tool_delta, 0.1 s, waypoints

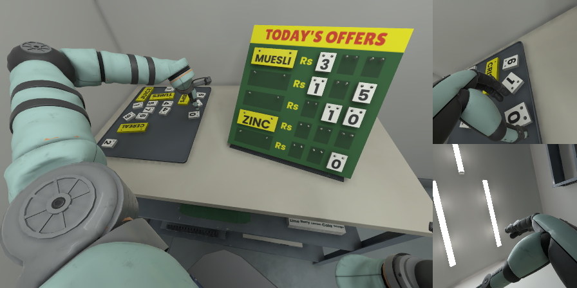R 223 166 12, -25 -88 39, 73 -44 -52, 81, tips 13 -10 103, 18 89 104, 3 90 105. L -128 407 575, 12 99 -2, 29 -5 -96, 53, tips 13 -6 104, 18 -71 105, 3 -72 105. Base. Head 39 42. Camera 482, -8 75 65, 99 10 0

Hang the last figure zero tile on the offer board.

R500500500500499500500t500500500i500500500m500500500 L485485525503489520499t500500500i500500500m500500500 B500500499 E497500
